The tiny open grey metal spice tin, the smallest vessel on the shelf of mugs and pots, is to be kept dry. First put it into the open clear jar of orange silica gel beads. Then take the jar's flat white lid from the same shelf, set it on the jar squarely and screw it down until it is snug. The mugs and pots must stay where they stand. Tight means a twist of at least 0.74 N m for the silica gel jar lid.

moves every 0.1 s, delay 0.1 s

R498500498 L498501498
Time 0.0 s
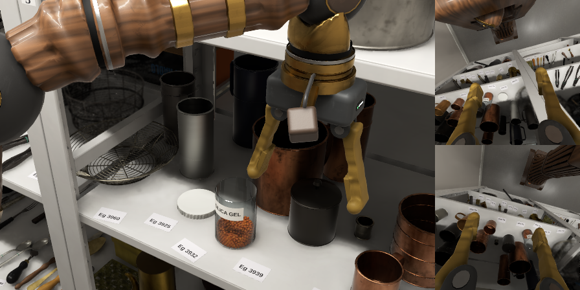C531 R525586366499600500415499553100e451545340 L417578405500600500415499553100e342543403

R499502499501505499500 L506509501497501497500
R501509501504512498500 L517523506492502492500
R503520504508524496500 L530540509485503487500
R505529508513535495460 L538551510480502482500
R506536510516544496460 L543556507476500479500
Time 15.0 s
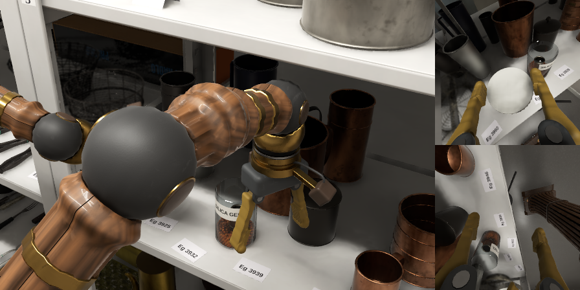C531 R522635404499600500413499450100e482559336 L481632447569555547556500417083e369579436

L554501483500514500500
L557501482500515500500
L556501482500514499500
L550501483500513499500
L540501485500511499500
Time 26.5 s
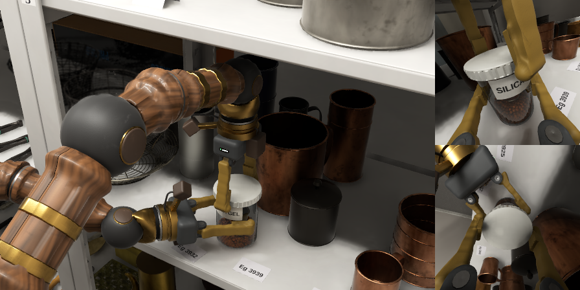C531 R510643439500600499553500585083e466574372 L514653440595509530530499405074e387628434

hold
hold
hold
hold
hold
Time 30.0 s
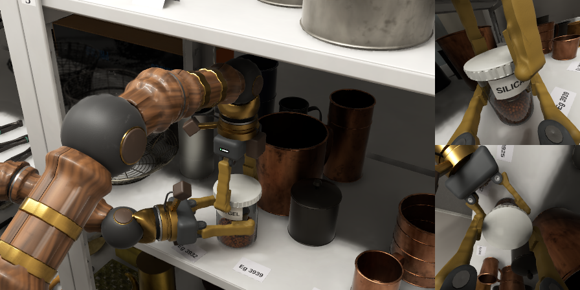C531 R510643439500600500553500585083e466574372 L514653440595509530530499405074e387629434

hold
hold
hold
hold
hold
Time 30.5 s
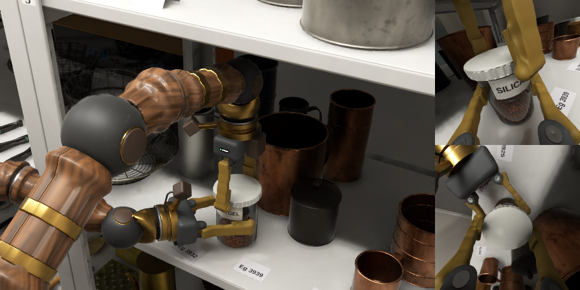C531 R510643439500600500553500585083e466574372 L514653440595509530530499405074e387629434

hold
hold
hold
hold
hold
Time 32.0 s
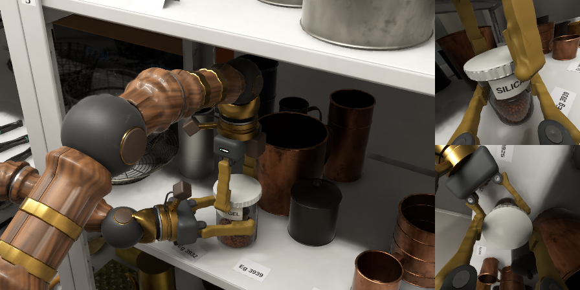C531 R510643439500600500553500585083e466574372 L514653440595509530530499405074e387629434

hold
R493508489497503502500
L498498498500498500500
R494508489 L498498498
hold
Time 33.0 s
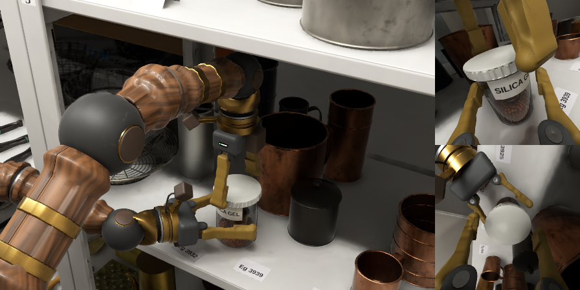C531 R510638438500600500555500583100e465571370 L513653440594509533533500406099e388628434

R490488438 L469494488
R488495429 L461493484
R488497429 L456492483
R491497438 L458492485
R493498451500500500500 L465493487
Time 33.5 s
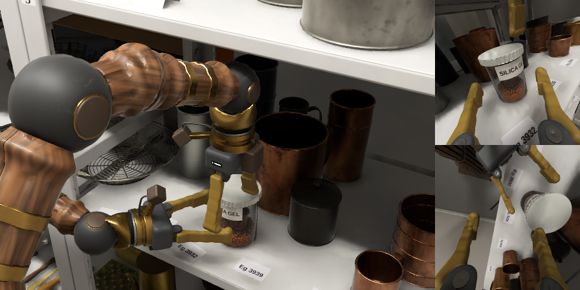C531 R507635416500600500555500583100e461556356 L501651436594509533533500406099e381626440

R495498465 L475495490
hold
R498499490
hold
hold
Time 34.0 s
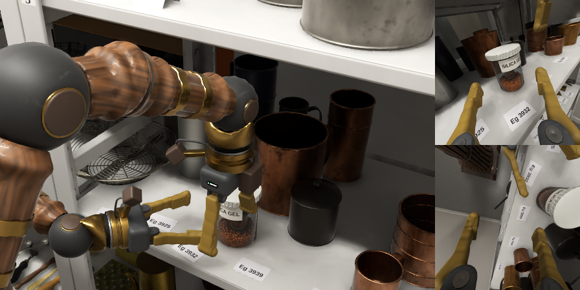C531 R506635406500600500555500584100e458550346 L494650433594509533533500406099e375625445

hold
hold
hold
hold
hold
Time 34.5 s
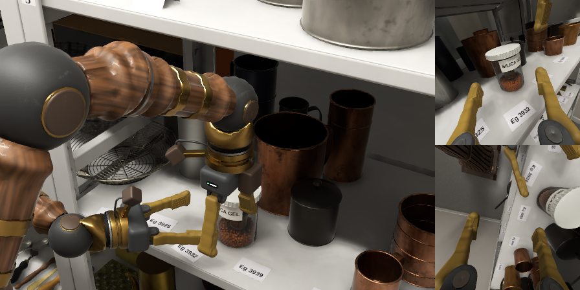C531 R506635406500600500555500583100e458550346 L494650433594509533533500406099e375625445

hold
hold
hold
hold
hold
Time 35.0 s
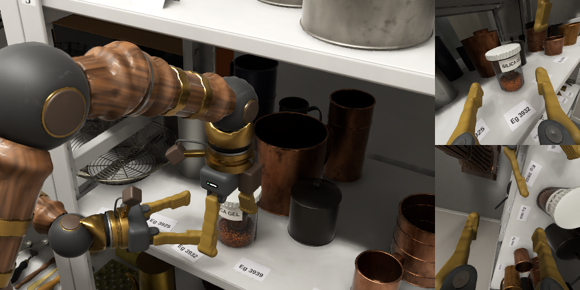C531 R506635406500600500555500583100e458550346 L494650433594509533533500406099e375625445

hold
hold
hold
hold
hold
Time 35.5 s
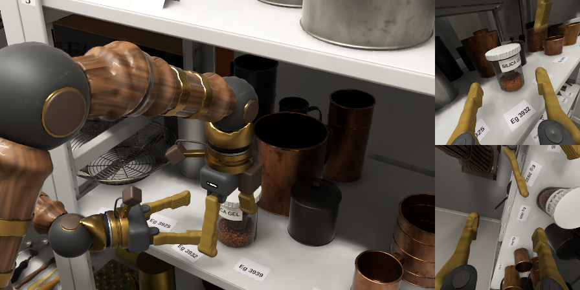C531 R506635406500600500555500584100e458550346 L494650433594509533533500406099e375625445

hold
hold
hold
hold
hold
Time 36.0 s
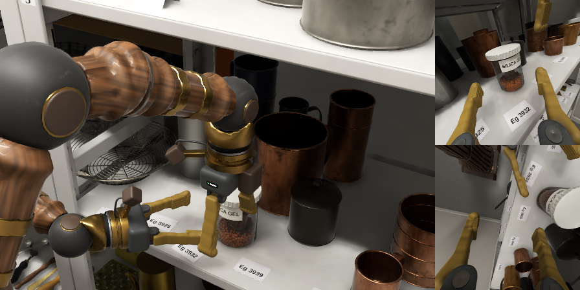C531 R506635406500600500555500583100e458550346 L494650433594509533533500406099e375625445

done
